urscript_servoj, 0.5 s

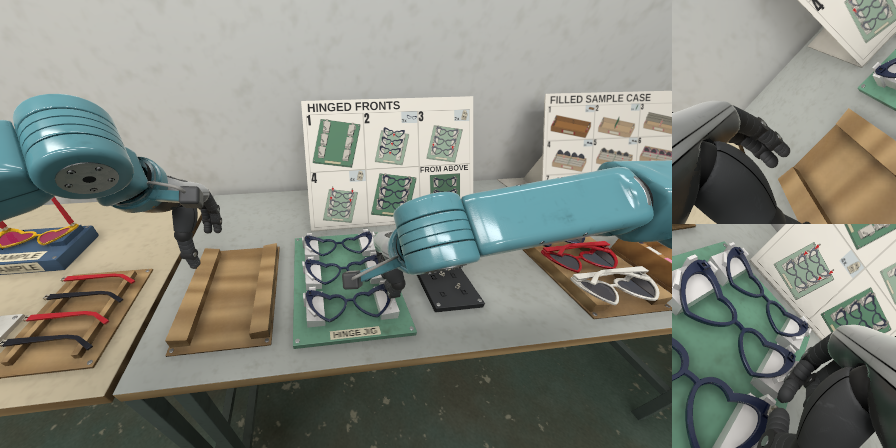R joints 117 43 -100 131 57 -92 94, 509 -169 39, 0 -10 -100, 99 -13 2, 3, tips 18 33 105, 19 56 108, 6 45 63. L joints 116 39 -85 107 69 -79 60, 593 130 113, -1 0 -100, -99 17 1, 71, tips 15 -4 124, 21 -90 126, 4 -90 126. Torso joints 148. Base. Camera 228 -18 393, 79 -16 -60, -20 -98 0
servoj([2.0480, 0.7537, -1.7375, 2.2830, 0.9963, -1.5993, 1.6407]) # right
rq_move(247) # right
set_thumb([0.018, 0.033, 0.105]) # right
set_index([0.019, 0.056, 0.108]) # right
set_middle([0.006, 0.045, 0.063]) # right
servoj([2.0221, 0.6831, -1.4880, 1.8739, 1.1974, -1.3829, 1.0547]) # left
rq_move(68) # left
set_thumb([0.015, -0.004, 0.124]) # left
set_index([0.021, -0.090, 0.126]) # left
set_middle([0.004, -0.090, 0.126]) # left
set_torso([0.148])
set_base([0.000, 0.000, 0.0000])

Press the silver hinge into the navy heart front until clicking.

servoj([2.0274, 0.8310, -1.7036, 2.2710, 1.0020, -1.4996, 1.6091]) # right
rq_move(244) # right
set_thumb([0.018, 0.033, 0.106]) # right
set_index([0.018, 0.061, 0.108]) # right
set_middle([0.006, 0.044, 0.073]) # right
rq_move(67) # left
set_base([0.000, 0.000, 0.0001])
